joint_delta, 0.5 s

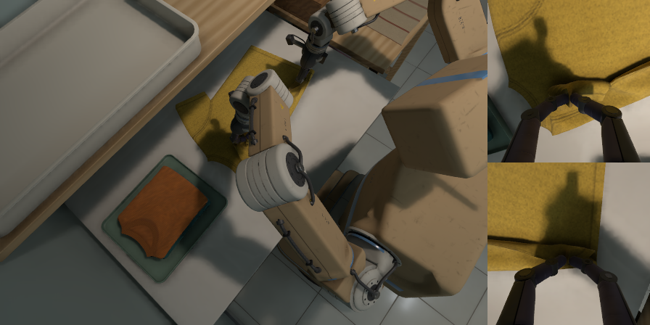R joints 140 15 -122 96 -63 31 -107, 457 -171 33, 13 2 -99, 12 -99 0, 3, tips 0 -12 144, 0 8 144. L joints 143 0 -129 85 -56 42 -116, 464 116 45, 10 1 -99, -34 -94 -5, 0, tips 0 10 143, 0 -7 143. Torso joints 275. Base. Camera 194 380 826, 27 -24 -93, -78 -63 -6

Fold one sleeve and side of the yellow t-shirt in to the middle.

R500500500500500500500532t500485502i500518504 L500500500500500500500534t500516503i500481503 B500500500
